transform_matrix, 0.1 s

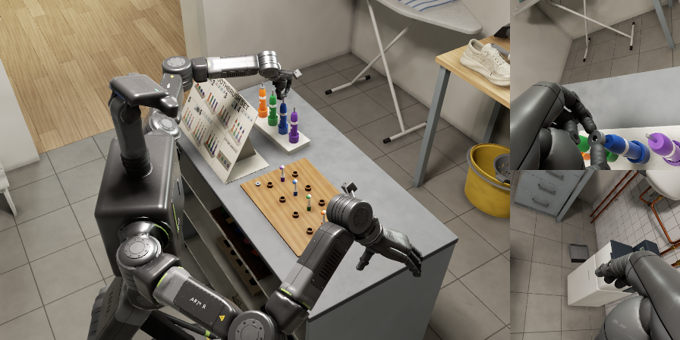R 559 -234 390, 0 0 -100, 100 0 0, 96, tips 15 -12 123, 21 106 124, 4 106 125, -13 107 122, -28 104 102. L 404 687 213, -1 0 -100, -49 -87 1, 5, tips 18 -32 106, 18 -60 108, 7 -45 64, -10 -42 58, -22 -41 52. Base. Camera 255 -985 1398, 1 73 -68, 100 -4 -3
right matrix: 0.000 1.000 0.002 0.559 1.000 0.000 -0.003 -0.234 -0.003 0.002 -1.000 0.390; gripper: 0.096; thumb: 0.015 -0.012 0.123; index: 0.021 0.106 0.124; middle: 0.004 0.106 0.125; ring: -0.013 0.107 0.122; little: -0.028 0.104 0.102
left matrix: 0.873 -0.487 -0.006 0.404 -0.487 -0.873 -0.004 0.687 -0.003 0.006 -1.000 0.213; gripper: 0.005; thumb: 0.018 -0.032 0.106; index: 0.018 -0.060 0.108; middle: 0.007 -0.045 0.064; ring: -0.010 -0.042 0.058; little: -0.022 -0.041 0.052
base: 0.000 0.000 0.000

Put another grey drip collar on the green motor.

right matrix: 0.000 1.000 0.001 0.559 1.000 0.000 -0.002 -0.234 -0.002 0.001 -1.000 0.389
left matrix: 0.821 -0.571 0.002 0.383 -0.571 -0.821 0.001 0.733 0.001 -0.002 -1.000 0.217; gripper: 0.000; thumb: 0.018 -0.034 0.105; index: 0.018 -0.055 0.105; middle: 0.007 -0.045 0.065; little: -0.021 -0.040 0.053
